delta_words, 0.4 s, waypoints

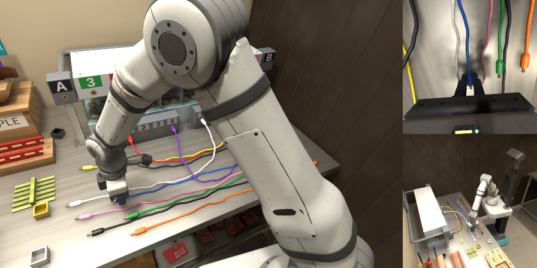R -197 603 385, -1 100 0, 39 0 -92, 13. Base. Camera 615, 5 65 75, 100 -7 0

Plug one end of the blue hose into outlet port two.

R right 1 up 17 away 5 cw 1 close 13 B501500500
